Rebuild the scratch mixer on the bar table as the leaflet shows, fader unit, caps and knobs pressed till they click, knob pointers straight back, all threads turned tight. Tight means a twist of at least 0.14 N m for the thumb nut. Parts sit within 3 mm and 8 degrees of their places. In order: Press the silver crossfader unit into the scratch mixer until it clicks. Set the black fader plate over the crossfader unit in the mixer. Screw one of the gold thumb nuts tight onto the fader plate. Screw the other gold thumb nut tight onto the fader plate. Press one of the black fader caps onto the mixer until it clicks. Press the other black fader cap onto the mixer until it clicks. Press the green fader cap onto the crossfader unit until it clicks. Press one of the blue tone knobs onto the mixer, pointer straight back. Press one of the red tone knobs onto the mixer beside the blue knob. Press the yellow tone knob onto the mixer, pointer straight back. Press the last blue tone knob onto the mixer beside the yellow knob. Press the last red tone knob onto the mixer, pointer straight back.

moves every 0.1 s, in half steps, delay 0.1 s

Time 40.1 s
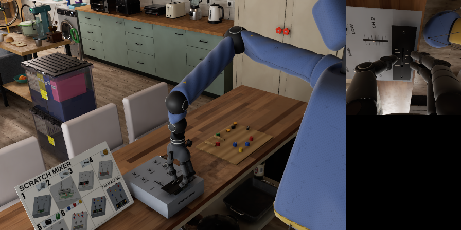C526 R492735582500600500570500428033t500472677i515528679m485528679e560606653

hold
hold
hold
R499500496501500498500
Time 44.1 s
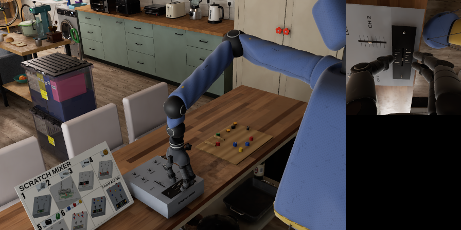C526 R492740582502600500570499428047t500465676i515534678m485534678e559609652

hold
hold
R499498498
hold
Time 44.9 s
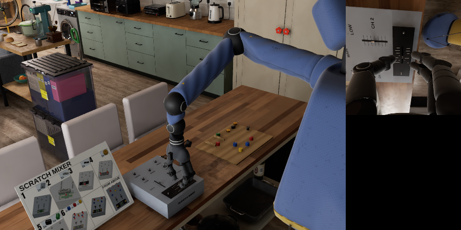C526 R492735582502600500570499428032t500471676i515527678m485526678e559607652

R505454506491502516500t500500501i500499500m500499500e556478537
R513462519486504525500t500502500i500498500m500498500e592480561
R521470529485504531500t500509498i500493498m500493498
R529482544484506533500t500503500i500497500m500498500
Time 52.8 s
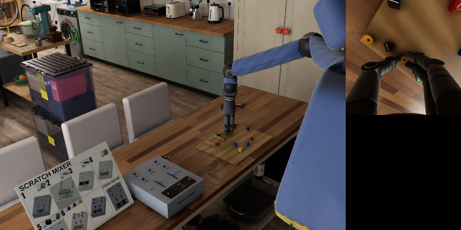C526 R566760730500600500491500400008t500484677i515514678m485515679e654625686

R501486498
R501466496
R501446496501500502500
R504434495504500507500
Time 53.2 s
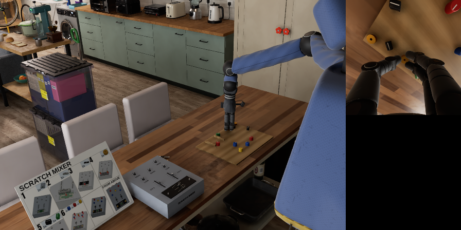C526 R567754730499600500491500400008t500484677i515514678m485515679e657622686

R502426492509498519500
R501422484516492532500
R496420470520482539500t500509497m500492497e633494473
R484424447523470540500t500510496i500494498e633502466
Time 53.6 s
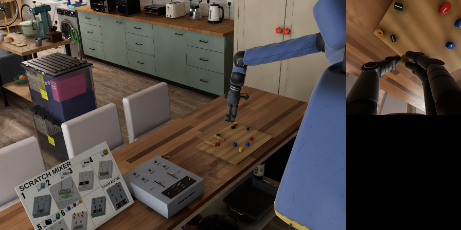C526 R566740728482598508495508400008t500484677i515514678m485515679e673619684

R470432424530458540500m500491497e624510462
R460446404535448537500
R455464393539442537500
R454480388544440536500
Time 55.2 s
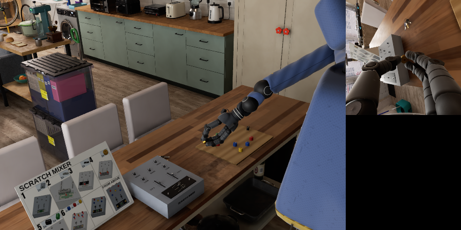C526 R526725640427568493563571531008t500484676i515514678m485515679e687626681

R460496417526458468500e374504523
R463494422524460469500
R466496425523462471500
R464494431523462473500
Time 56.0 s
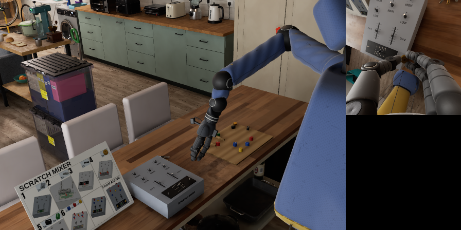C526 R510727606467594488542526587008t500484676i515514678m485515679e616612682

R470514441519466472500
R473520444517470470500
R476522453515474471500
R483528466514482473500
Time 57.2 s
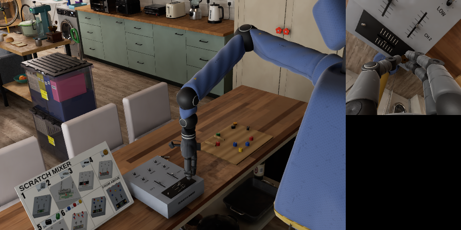C526 R504736593500600500519500598008t500484676i515514678m485515679e573606662

R499498498502500501500
R497500497
R497504497504500499500
R497508497
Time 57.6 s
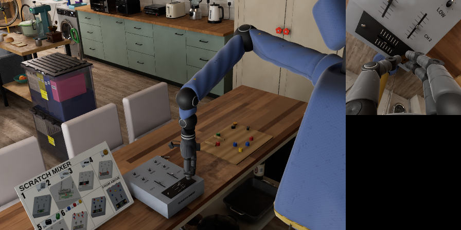C526 R503737593500600501519499598008t500484676i515514678m485515679e572606662

R499508496
R501506496
R501506496
R499506498
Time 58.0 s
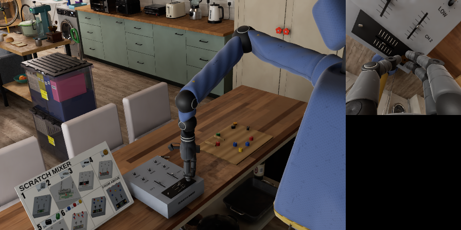C526 R503739593500600502519498598008t500484676i515514678m485515679e571608661

R499506498
R499498496
hold
hold
hold
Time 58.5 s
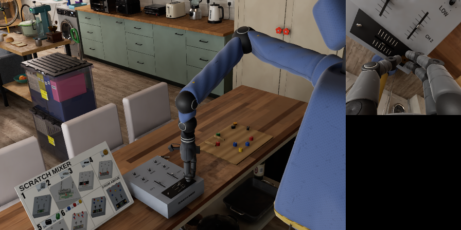C526 R503740593501600502519498598008t500484676i515514678m485515679e570608661

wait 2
R499498496500506500500
R497498497500536500500
R497498497498570499500
R496498499498586499500
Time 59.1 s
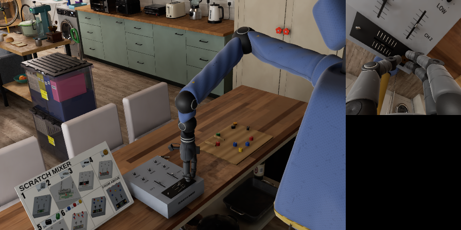C526 R503740593501600502537498593008t500484676i515514678m485516679e571611661

R496500499500588500500t500508497i500493497m500490496e503516503
R496498499500588500500e495486494
R496498499500588500500e499490498
R496498499500588500500
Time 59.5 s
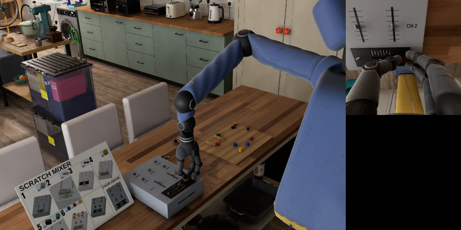C526 R502740594502600501582498558008t500484676i515514678m485515679e571611661

R498498499500588500500
R498498499498588499500e510512507
R498498499498582499500e504486501
R499498498500552500500
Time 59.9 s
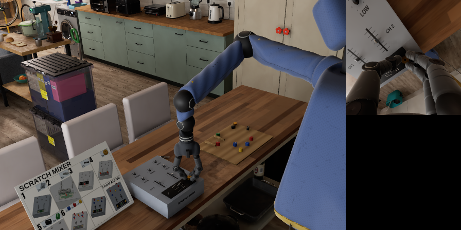C526 R502740594502600499600498496008t500485676i515515678m485516679e572613663

hold
hold
hold
R517496507501502502500t500506498i500494498m500492497e518492510
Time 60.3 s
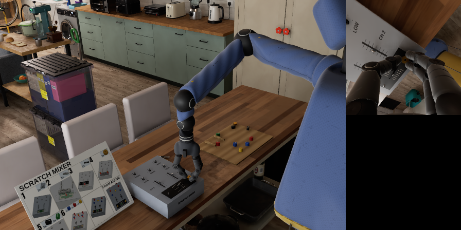C526 R502740594502600499596498473008t500485676i515515678m485516679e572612662

R535492515503502503500t500502499i500498499m500497499e535490521
R548494514t500501499i500503500m500502500e537496522
R550498507t500503498i500506501m500504500
R545500488t500503498i500507501m500506501
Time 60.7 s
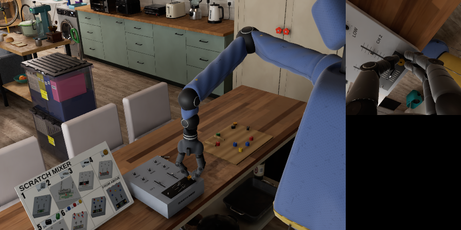C526 R508739597500600501596500472013t500478678i515513677m485515678e579609666

R535500475t500500499i500506501m500506501
R520500466t500492500i500509501m500509500
R507498462
R492500464m500504499
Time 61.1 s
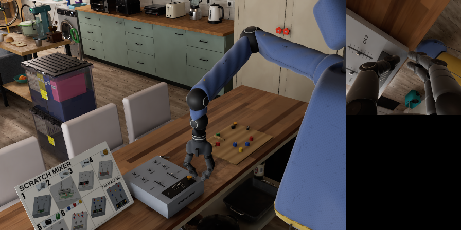C526 R515739593500600500596500473019t500479676i515520678m485521679e579610666

R481500471
R474498484
R470498495t500497501
R471498508
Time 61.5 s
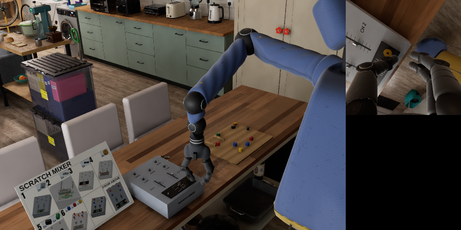C526 R511739588501600500596499473026t500476676i515525678m485525678e574611663

R475498522t500494502
R484498533t500491502
R498502541t500490503e523494513
R516504536t500493502
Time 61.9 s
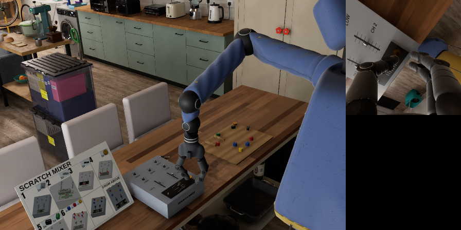C526 R506739590500600500596500473028t500475676i515525678m485525678e573611663

R526502524
R533496510t500502500
R533496495t500503500
R529496481t500504499
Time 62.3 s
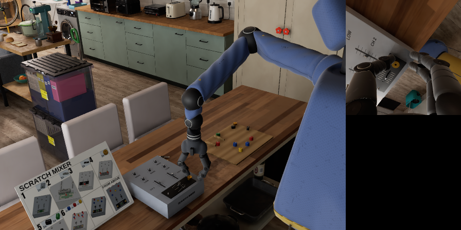C526 R511739597500600500596500472035t500468678i515525678m485525678e580610667

R521498473t500504499
R508500465500498500500t500505499
R496500457t500504499
R482498461
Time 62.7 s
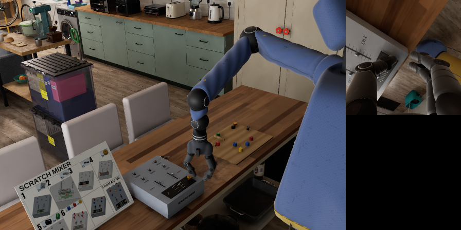C526 R515739593500600500596500472030t500473677i515525678m485525678e579610666

R474498474
R472500490t500499500
R470500502
R473498515t500496501e498496499
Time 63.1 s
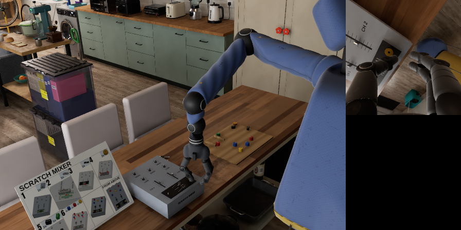C526 R511739587500600500596500473027t500476676i515525678m485525678e573611663

R477498527t500493502
R489500536t500491503
R505504539t500492503
R522504532t500495502
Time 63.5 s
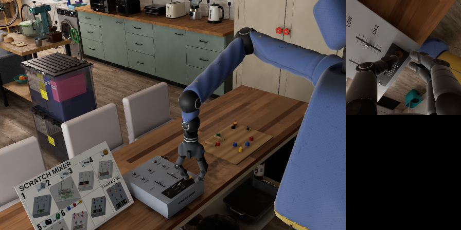C526 R506739592500600500596500474029t500473676i515525678m485525678e574610663

R530500519t500499500
R532496503t500502499
R533496489t500503499
R526496476t500504499
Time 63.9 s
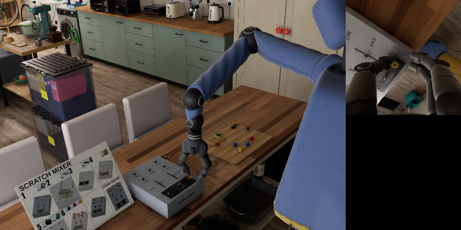C526 R511739597500600500596500473035t500468678i515525678m485525678e580610667

R517498470t500505499
R503500461t500505499
R490500457
R479498467e475500486
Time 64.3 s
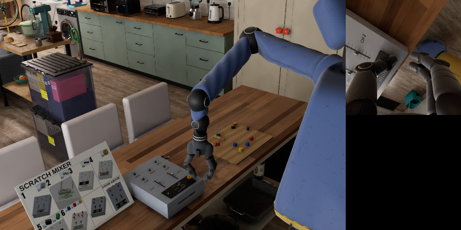C526 R515739592500600500596500472029t500474676i515525678m485525678e578611666

R473498477e475498484
R471498493
R473500507t500498501
R477500520
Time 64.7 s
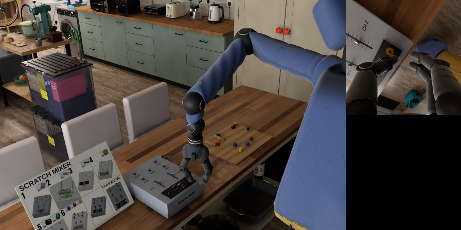C526 R509739587500600500596500473026t500477675i515525678m485525678e572611662

R485500531t500494502
R497500539t500493502
R511504539t500494502
R526504526
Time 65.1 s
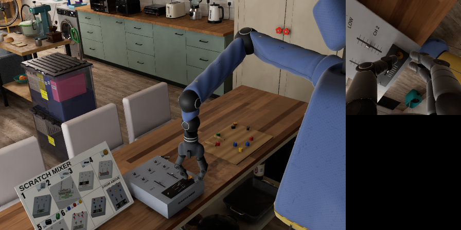C526 R506739592500600500596500474030t500472677i515525678m485525678e574610663

R533500514t500501500
R534496498
R530496484t500504499
R523498473
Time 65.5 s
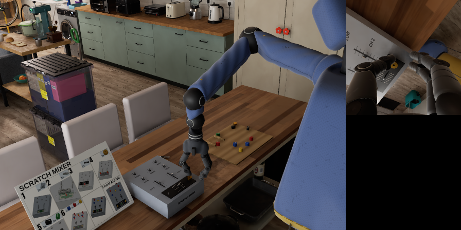C526 R512739597500600500596500473034t500469678i515525678m485525678e580610667

R512500466t500504499e489500495
R498500458t500504499
R487500461t500501499
R477500472
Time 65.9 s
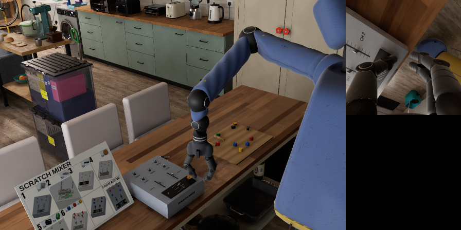C526 R515739591500600500596500473028t500474676i515525678m485525678e577610665

R471498485t500499500
R471498500t500497501
R474498511
R478498525t500495502
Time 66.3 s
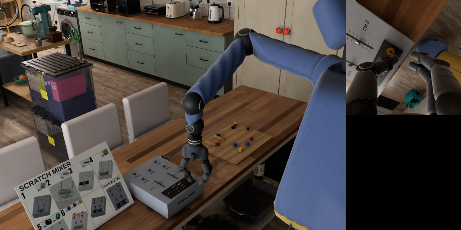C526 R509740588500600500596500473025t500478675i515525678m485525678e572611662

R487500536t500493502
R503502538t500492503
R517504532t500495502
R527502521
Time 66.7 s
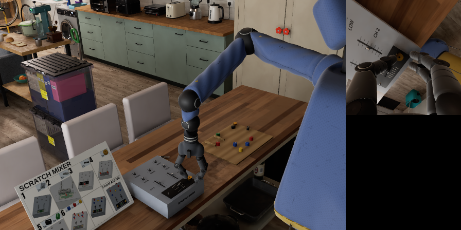C526 R506739593500600500596500473032t500471677i515525678m485525678e575611664

R533498508t500502500
R533496493t500503499e518494510
R529496481t500505499
R519496470t500506498
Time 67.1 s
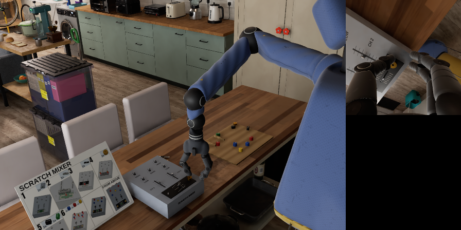C526 R512740597500600500596500473035t500467678i515525678m485525678e580610667

R507498462t500506499
R494498457t500504499
R482498463t500501500
R474500476t500499500
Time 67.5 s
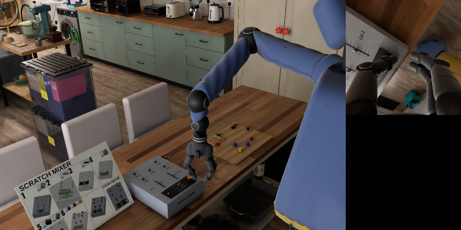C526 R515739590500600500596500473028t500474676i515525678m485525678e577610665

R471500491
R472500504t500497500
R474498517t500496501
R483498528t500493502
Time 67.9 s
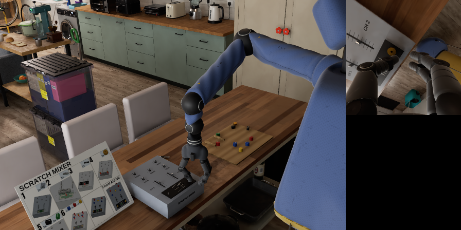C526 R509740588501600500596500473025t500478675i515525678m485525678e572611662

R489500536t500492503
R487504530t500493502
R481504515
R485498502t500500501
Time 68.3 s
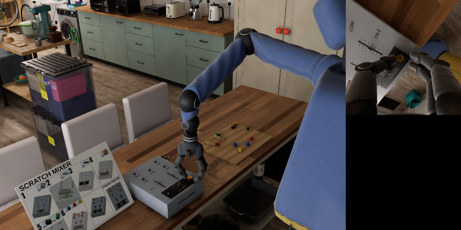C526 R505740594500600500596500473032t500471677i515525678m485525678e574611663

Rt500503500
Rt500503499
hold
R504498499t500501499
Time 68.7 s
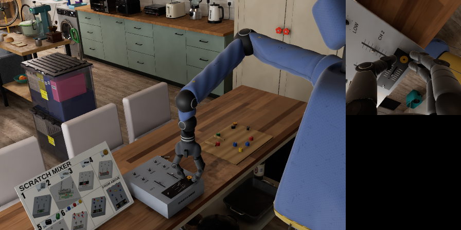C526 R503740594500600500596500473030t500472677i515525678m485525678e573611663

R521498506e521496513
R538496511e535494521
R543496509e535498521
R537496501
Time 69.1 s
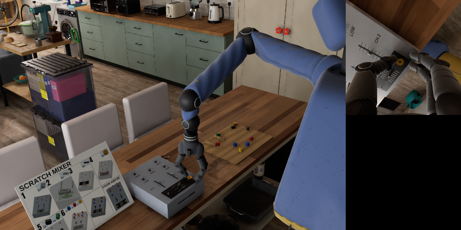C526 R508739597500600500596500473032t500471677i515525678m485525678e579610666

R531500488t500502500
R525498478t500503500
R514500469
R505498464
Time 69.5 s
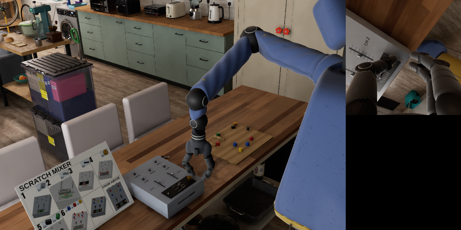C526 R515739595500600500596500473029t500473677i515525678m485525678e580610667

R492498464
R482498470t500499500
R475500480
R471500491t500498500
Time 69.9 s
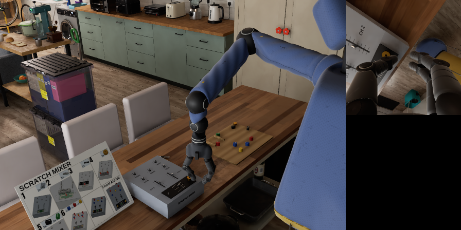C526 R513739588500600500596500473028t500475676i515525678m485525678e575611664

R472498504
R472498517t500496501e500496500
R481498530t500493502
R493500538t500492503
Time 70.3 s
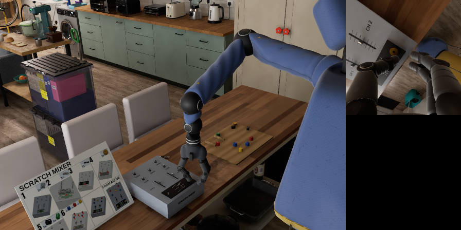C526 R507739589500600500596500474025t500478675i515525678m485525678e573610662

R510502536t500493502
R521502527
R529500515
R533498501t500502500
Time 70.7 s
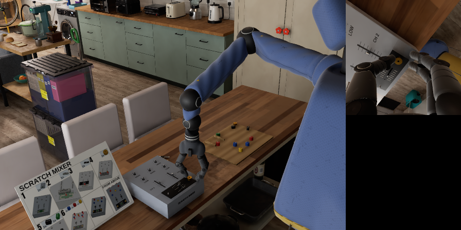C526 R509740596500600500596500473035t500468677i515525678m485525678e579610666

R531496488t500503500
R525498478t500505500
R515500469t500505499
R506500460t500505499
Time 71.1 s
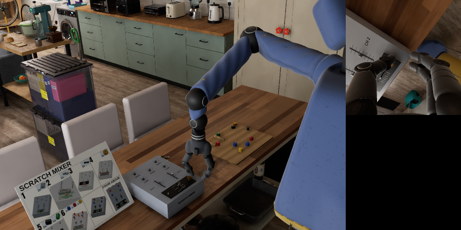C526 R514739596500600501596501472034t500469678i515525678m485525678e580610667

R492500458
R481500467e475500486
R475498480t500499500
R471498493
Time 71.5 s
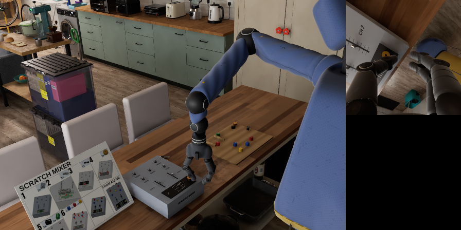C526 R513740588500600500596500473028t500475677i515525678m485525678e575611664

R471498506
R474500517
R484500526t500496501
R492500535t500492502
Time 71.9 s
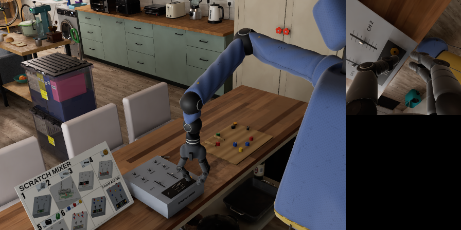C526 R507739589500600500596500474023t500479675i515525678m485525678e573611662

R488504532t500490503
R480506517500502500500t500492502
R484502504
Rt500501500
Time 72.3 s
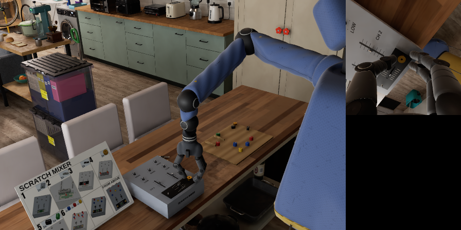C526 R503740595500600500596500473033t500470677i515525678m485525678e573611663

Rt500503500
hold
R504496499t500502500
R521498506
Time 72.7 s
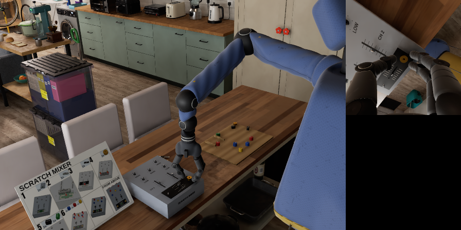C526 R503740594500600500596500473031t500472677i515525678m485525678e573611663

R539498509
R543496509
R539496501e525494514
R531498488t500504499
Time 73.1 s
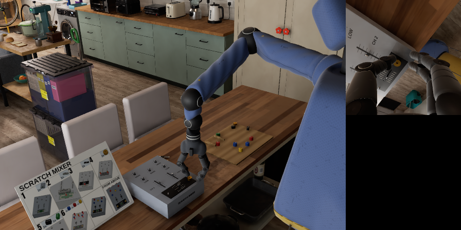C526 R510739597499600500596501473033t500470678i515525678m485525678e580610667

R523498478
R515500469t500503499
R505500462t500502499
R492500456
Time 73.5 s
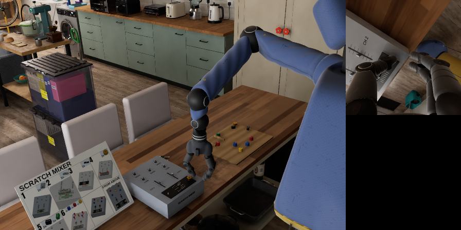C526 R515739595499600501596501472031t500471677i515525678m485525678e580610667

R481498465t500500499
R475498480t500499500
R473500494
R473498507t500499501
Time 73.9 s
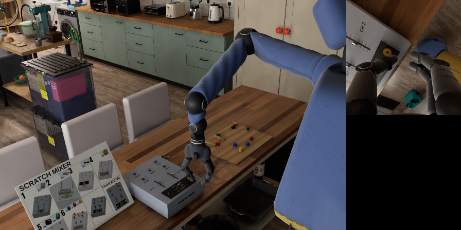C526 R511740587500600500596500473029t500474676i515525678m485525678e573611663

R475498515
R481498528t500495502
R487500536t500490503
R483500535t500487504
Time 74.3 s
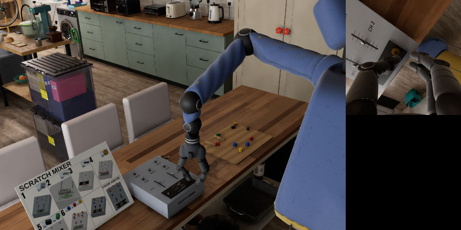C526 R506739590500600499597500474022t500481674i515525678m485525678e574611663

R480502523t500489503e500496500
R486502506t500495502
Rt500501500
Rt500504499
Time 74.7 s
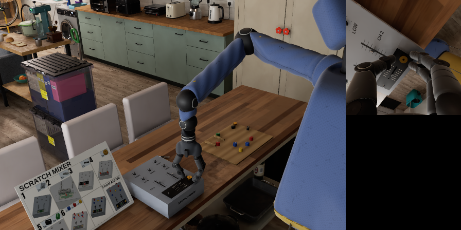C526 R503740595500600500596500473034t500468678i515525678m485525678e573610663

hold
hold
hold
R500500500
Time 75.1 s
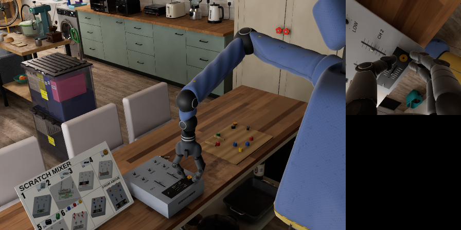C526 R503740594500600500596500473031t500472677i515525678m485525678e573610663

hold
hold
hold
R521498506
